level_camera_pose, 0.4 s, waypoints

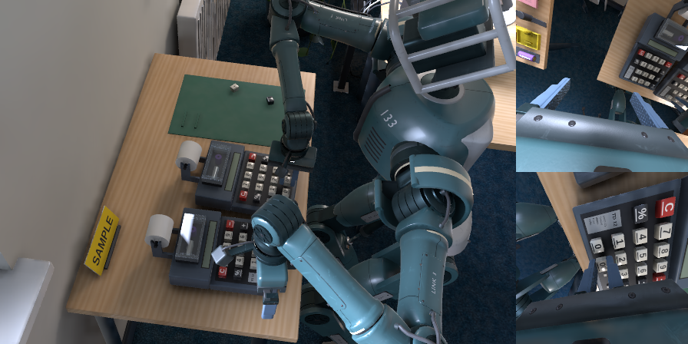R 153 1117 840, 0 100 0, -99 0 17, 17. L 76 896 442, 0 100 0, -4 0 100, 110. Base. Camera 1963, 5 79 61, 100 -7 0
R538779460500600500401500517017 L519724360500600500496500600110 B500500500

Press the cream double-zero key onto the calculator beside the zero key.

R538784460500600500401500517009
